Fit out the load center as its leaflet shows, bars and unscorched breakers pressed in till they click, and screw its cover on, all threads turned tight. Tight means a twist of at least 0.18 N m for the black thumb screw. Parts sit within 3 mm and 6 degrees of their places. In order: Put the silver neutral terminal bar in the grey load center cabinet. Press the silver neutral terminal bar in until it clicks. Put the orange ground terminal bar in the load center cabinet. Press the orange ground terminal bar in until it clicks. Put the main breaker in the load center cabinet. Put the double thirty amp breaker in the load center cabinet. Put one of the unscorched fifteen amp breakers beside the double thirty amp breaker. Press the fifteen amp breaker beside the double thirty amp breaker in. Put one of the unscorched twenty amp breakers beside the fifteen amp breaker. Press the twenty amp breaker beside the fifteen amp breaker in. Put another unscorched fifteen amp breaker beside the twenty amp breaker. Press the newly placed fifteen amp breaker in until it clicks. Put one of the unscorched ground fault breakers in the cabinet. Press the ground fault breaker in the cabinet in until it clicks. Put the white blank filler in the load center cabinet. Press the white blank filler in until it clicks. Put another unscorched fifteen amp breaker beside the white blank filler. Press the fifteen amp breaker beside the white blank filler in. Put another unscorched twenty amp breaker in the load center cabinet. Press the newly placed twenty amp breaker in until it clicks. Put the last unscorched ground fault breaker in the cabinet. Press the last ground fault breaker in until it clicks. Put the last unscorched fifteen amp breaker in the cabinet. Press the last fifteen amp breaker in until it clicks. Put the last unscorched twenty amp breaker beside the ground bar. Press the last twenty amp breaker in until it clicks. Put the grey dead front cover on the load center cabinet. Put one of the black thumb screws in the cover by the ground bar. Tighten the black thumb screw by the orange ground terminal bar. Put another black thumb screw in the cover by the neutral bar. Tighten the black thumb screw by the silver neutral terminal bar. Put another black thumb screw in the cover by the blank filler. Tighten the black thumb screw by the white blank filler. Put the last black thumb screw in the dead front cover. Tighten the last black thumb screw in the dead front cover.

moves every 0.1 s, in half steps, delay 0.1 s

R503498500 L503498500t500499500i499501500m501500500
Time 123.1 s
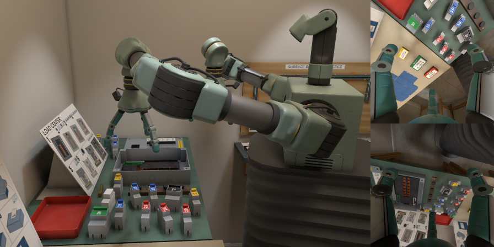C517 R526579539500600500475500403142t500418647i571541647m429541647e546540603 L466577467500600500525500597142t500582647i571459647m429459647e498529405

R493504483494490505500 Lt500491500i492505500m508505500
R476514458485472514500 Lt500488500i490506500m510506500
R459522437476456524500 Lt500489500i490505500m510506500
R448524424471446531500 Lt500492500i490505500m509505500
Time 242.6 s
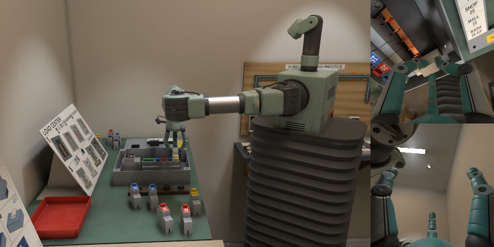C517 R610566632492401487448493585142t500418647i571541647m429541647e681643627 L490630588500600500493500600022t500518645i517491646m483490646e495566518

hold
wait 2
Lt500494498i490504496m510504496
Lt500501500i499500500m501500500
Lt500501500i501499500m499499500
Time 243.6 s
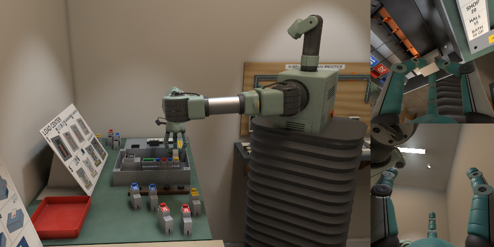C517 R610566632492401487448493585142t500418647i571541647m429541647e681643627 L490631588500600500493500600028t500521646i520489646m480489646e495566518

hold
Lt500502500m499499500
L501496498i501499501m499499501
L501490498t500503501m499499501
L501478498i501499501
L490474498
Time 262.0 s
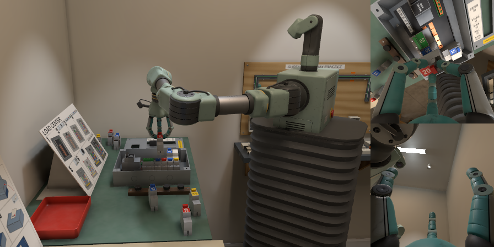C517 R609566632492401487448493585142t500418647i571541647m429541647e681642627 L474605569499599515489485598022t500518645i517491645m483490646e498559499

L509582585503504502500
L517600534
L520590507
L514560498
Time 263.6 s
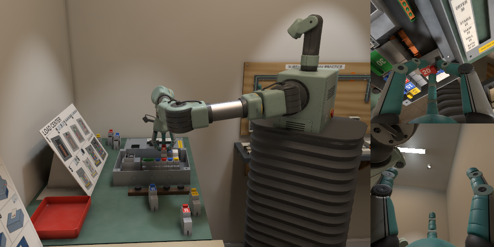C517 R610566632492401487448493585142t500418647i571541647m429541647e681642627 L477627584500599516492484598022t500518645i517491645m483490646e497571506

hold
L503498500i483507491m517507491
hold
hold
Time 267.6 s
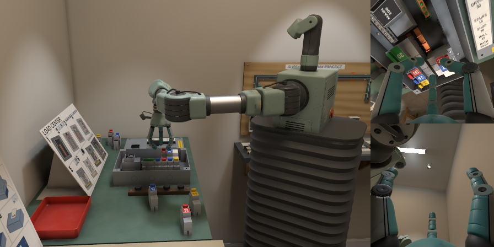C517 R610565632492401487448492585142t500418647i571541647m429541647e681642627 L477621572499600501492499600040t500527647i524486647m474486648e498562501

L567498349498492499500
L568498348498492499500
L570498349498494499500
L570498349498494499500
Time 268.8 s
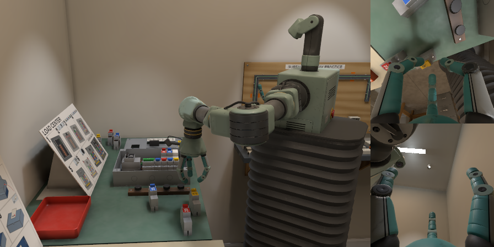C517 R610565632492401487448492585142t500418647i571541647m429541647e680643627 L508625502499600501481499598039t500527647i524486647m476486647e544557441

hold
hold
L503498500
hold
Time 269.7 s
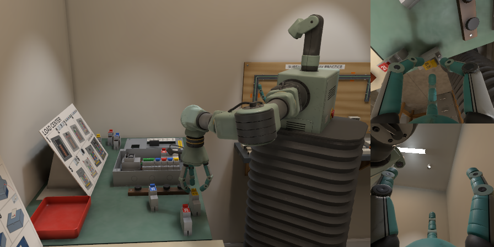C517 R609566632492401487448493585142t500418647i571541647m429541647e680643627 L509631500500600500480500598039t500527647i524486647m476486647e544557441

L504520501t500488500i489506500m511506500
Lt500495500i496502499m504502500
Lt500495498i493504497m507504497
Lt500492495i487508492m512507493
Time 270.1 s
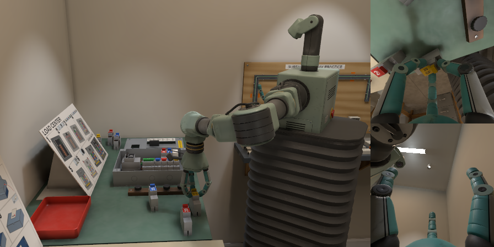C517 R609565632492401487448493585142t500418647i571541647m429541647e680643627 L509635500500600500479500598026t500521647i519489647m481489647e543557441

Lt500491495i486508492m513507493
L502494501t500492496i487507493m512506494
L502478501i488506494
L502454501
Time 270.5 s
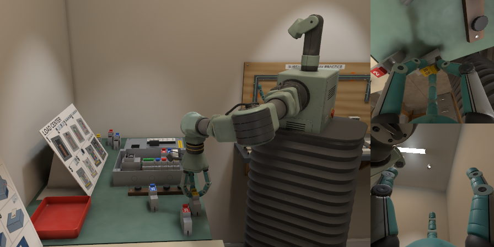C517 R609566632492401487448493585142t500418647i571541647m429541647e680643627 L509635500500600500479500598023t500519645i517490646m483491646e543557441

L502420501
L502390504
L491372523t500491496i486507493m514506493
L479374551502502501500t500489496i484508492m516507492
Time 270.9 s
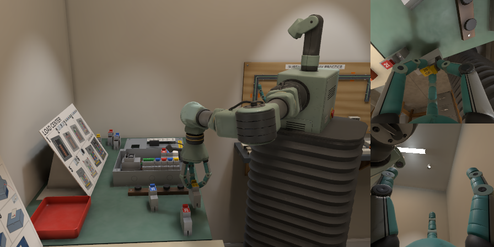C517 R609565632492401487448492585142t500418647i571541647m429541647e680642627 L509622500500600500479500598023t500519645i517490646m483491646e544556441

L455406591504504501500t500488495i482509491m517509491
L441444622507506500500
L430474641507506500500
L427490649509506501500m518508491e376518613
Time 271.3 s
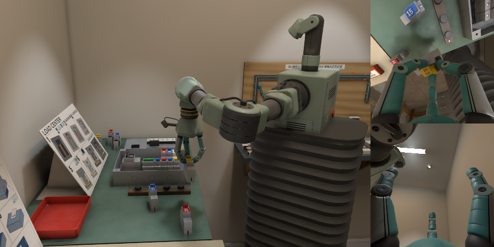C517 R609566632492401487448493585142t500418647i571541647m429541647e680643627 L501607515500600503482497598022t500518645i517490646m483491646e526558453

L427494652510506502500e389512620
L428496650510508502500
L427496649510508502500
L427496649509508504500
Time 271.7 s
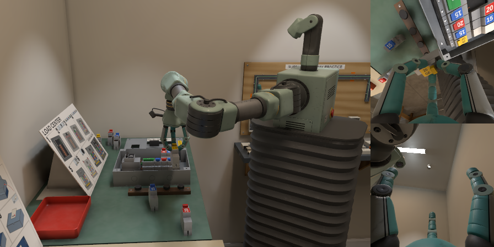C517 R609566632492401487448493585142t500418647i571541647m429541647e681642627 L489607538500600508485492599022t500518645i517490646m483490646e513560468

L426496651509508504500
L427498649510508502500
L428506647509506501500
L435520640508504503500
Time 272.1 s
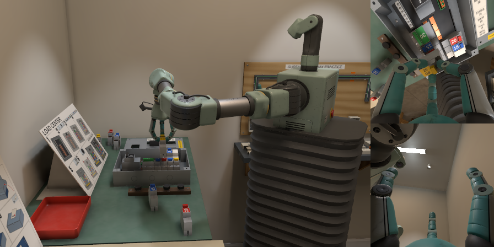C517 R609566632492401487448493585142t500418647i571541647m429541647e681642627 L474607566500599514490486599022t500518645i517490646m483490646e499562497

L462554603
L491586557
L511590520
L515572503502500501500
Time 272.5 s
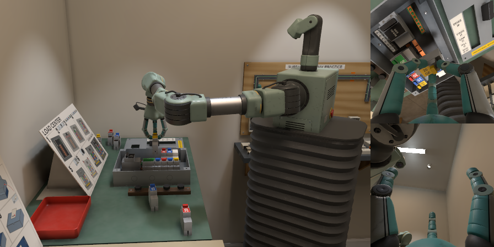C517 R609566633492401487448493585142t500418647i571541647m429541647e681642626 L468615583499599516492484598022t500518645i517490646m483490646e496566509

L511540498
L506518499
hold
hold
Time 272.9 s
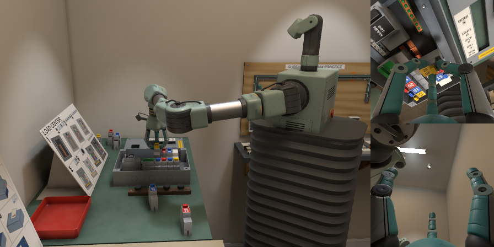C517 R610565632492401487448492585142t500418647i571541647m429541647e681642626 L469624583499599516492484598022t500518645i517490646m483490646e497571509

hold
hold
L508498499499502502500
L513500499
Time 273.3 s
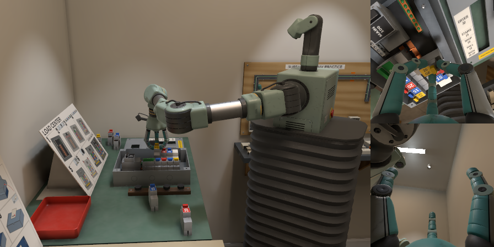C517 R609566632492401487448493585142t500418647i571541647m429541647e681642627 L469625583499599516492484598022t500518645i517490646m483490646e497572509

L513506499497502500500
L508512499
L504514501
L503512500
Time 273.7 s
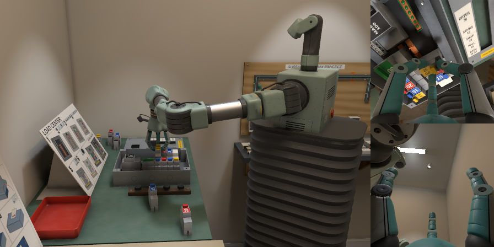C517 R610566632492401487448493585142t500418647i571541647m429541647e681642627 L471627583499599515493485599022t500518645i517490646m483490646e497573509

L503506500
hold
L503498500
hold
Lm518507491
hold
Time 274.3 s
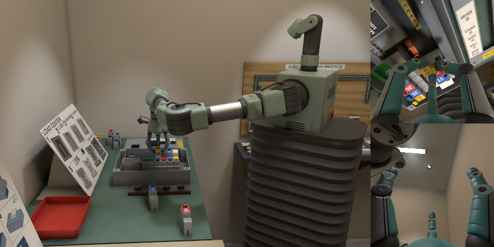C517 R610566632492401487448493585142t500418647i571541647m429541647e681642627 L471628583499599515493485599022t500518645i517490646m483490646e497573509

Lt500494498i490505496m510504496
Lt500501500i499500500m500501500
Lt500501500i501499500m499499500
Lt500502500i502499500m497499500
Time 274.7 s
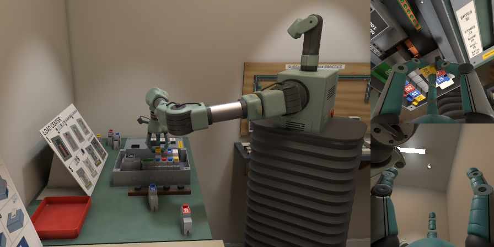C517 R610566632492401487448493585142t500418647i571541647m429541647e681642627 L471628583499599515493485599024t500519646i518490647m483490646e497573509

Lt500502499i501499499m497498500
Lt500502500
hold
Lm498499501
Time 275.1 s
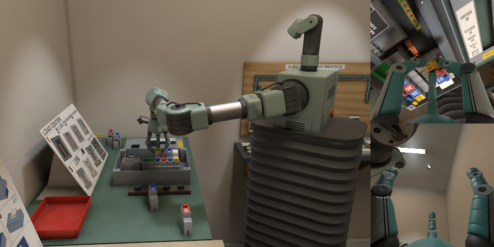C517 R610566632492401487448493585142t500418647i571541647m429541647e681642627 L471628583499599515493485599029t500523646i520489646m481489645e497573509

L500496503496500499500
L501496508486500500500t500499499m498499501
L501494516478500499500
L502490518474500499500m498499500
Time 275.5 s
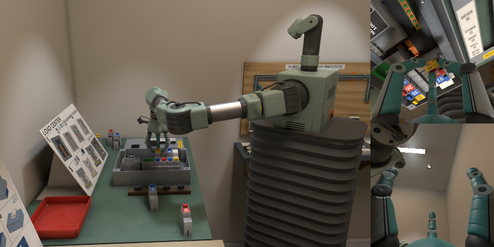C517 R610566632492401487448493585142t500418647i571541647m429541647e681642627 L471628584499599511493489599030t500523645i520489646m480489646e496571513

L487490515478500499500m500500499
L464492506488500499500t500502501i501499500m500499500
L456504501i502499501
L468518497t500503501m499499501
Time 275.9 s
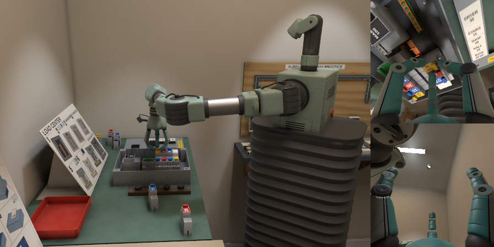C517 R610566632492401487448493585142t500418647i571541647m429541647e681642627 L467627586500600500493500600031t500523645i520488646m479488646e496568522

L490526498
L501528498502500501500
L504530498
L501528498m497499503
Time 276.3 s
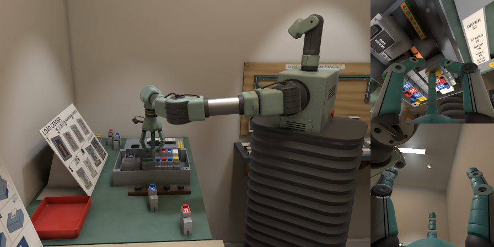C517 R610565632493401487448492585142t500418647i571541647m429541647e681642626 L465629586501600500493500600033t500525646i522488647m480488644e496569523

Lm496499505
Lm495499506
hold
Lm494500506
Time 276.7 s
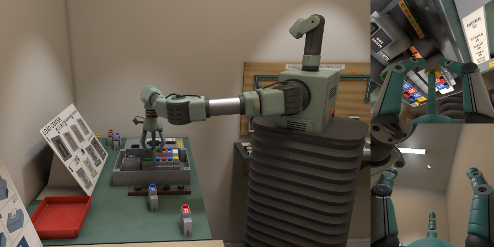C517 R610566632493401487448492585142t500418647i571541647m429541647e680642627 L465629586501600501493500600033t500525646i522488647m480487643e496569523

L497524498
L497510498m493499506
L495492497t500502501i502499500m491498507
L496478495m490498506
L500466486t500502500i502499500
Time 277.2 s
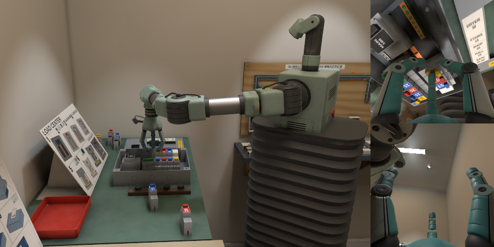C517 R610566632492401487448493585142t500418647i571541647m429541647e680643627 L464628586501600500493500600036t500526647i523487647m477487648e495568523

L509456453502498501500
L514454414502496501500m502500498
L517466375502494501500m505500496e511494383
L519482352500492500500
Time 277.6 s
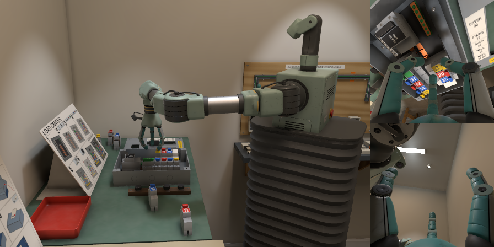C517 R610566632492401487448493585142t500418647i571541647m429541647e681642626 L465622577500600501492499600041t500528646i524486647m473486650e496564510

L517494341500490500500m502500498
L516496338498490499500
L519498337498490499500
L521496339498490499500
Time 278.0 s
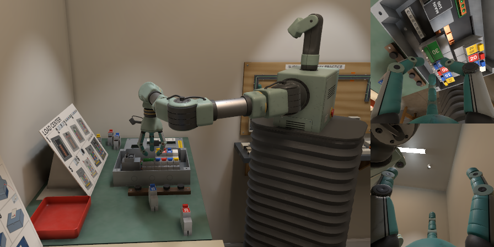C517 R609566632492401487448493585142t500418647i571541647m429541647e681642626 L467621554500600501487499599039t500528646i524486647m476486647e501564491

L521498339500490500500
L520500340500490500500
L519512352500492500500
L517522372500494500500
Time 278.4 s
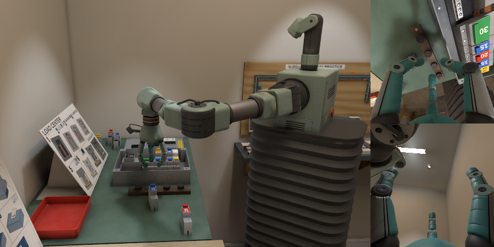C517 R610565632492401487448492585142t500418647i571541647m429541647e681642626 L470621526500600501481499598039t500528646i524486647m476486647e512563469

L513534409498496499500
L509536445
L505526476
hold
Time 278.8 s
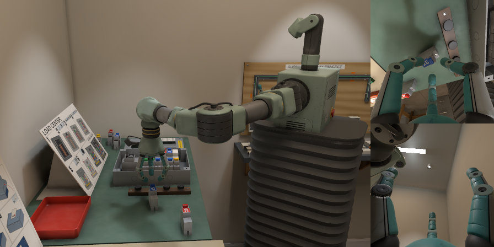C517 R610565632492401487448492585142t500418647i571541647m429541647e681642627 L472626508500600501479499598039t500528646i524486647m476486647e521562458

L501502498
hold
hold
hold
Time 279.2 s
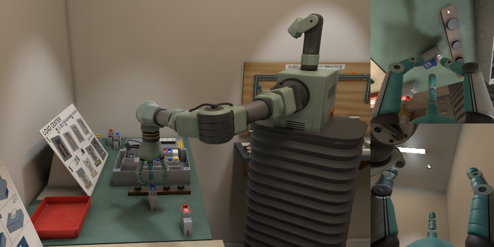C517 R609565632492401487448493585142t500418647i571541647m429541647e681642627 L472628507500600500478500598039t500528646i524486647m476486647e522562458

L506512499499498502500
L506528499
L506536499
L504532501t500496500i496502500m504502500
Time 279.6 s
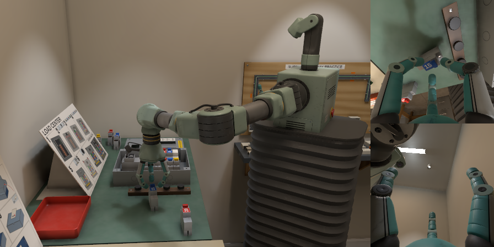C517 R609566632492401487448493585142t500418647i571541647m429541647e681642627 L473631507500600500478500597039t500528646i524486647m476486647e522563458

L504520501t500489500i489506500m511506500
Lt500489500
Lt500498499i496502498m504502498
Lt500496497i491505494m508505494
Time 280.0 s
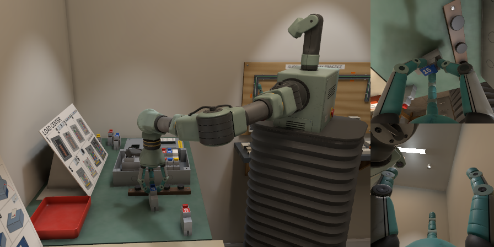C517 R609566632492401487448493585142t500418647i571541647m429541647e681642626 L473635507500600500478500597025t500520647i518490648m482490648e521564458

Lt500490494i484509490m515509490
L502494501t500487494i482510490m518509490
L502476501m517508491
L502454501
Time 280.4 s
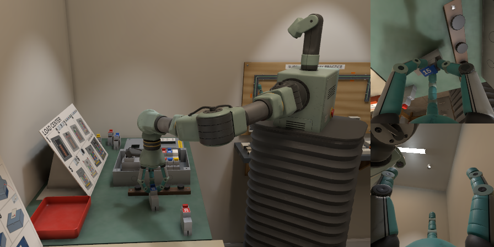C517 R609565632492401487448493585142t500418647i571541647m429541647e681642627 L473634507500600500478500597023t500519645i517491646m483491645e521563458

L503418500t500489495
L502388504
L499366522502500501500
L497364547502502501500
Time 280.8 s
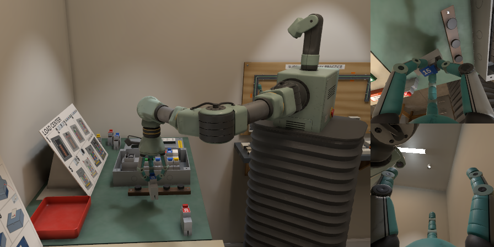C517 R609565632492401487448492585142t500418647i571541647m429541647e681642627 L472619508499600500477500597023t500519645i517491646m483491645e522560457

L490394591504504501500
L482434629506508502500
L478470656509510501500
L476486666510510502500
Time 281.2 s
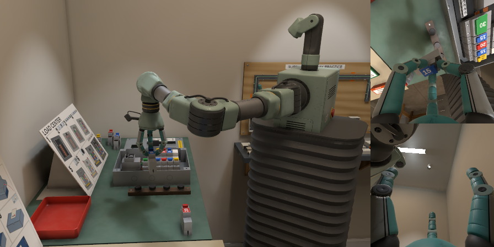C517 R609566632492401487448493585142t500418647i571541647m429541647e681642627 L469605526499600504481496598023t500519645i517491646m483491645e512559469

L476494666513510502500
L476496666513510502500
L476496666513512502500
L477498668512510504500
